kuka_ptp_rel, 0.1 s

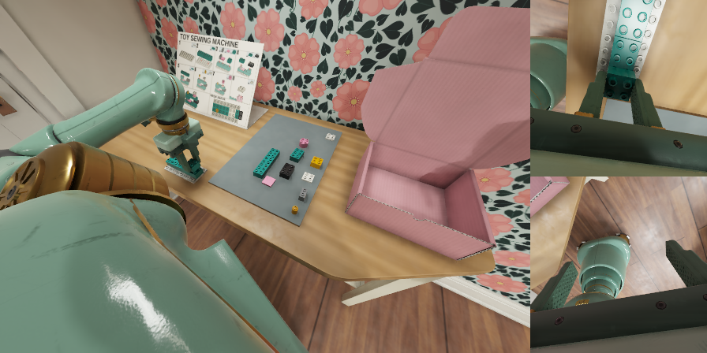R joints 133 49 -98 108 -108 122 -162, 457 -227 229, 0 0 -100, 0 -100 0, 110. L joints 132 125 -109 135 133 -135 -7, 243 485 54, 0 0 -100, 94 35 0, 31. Torso joints 243. Base. Head 49 49. Camera 159 59 424, 43 50 -75, 75 -66 0

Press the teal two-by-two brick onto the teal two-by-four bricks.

L: PTP_REL {A1 0.23, A2 0.14, A3 -0.57, A4 -0.05, A5 -0.63, A6 0.29, A7 -0.31}
L: GRIP(19.7)
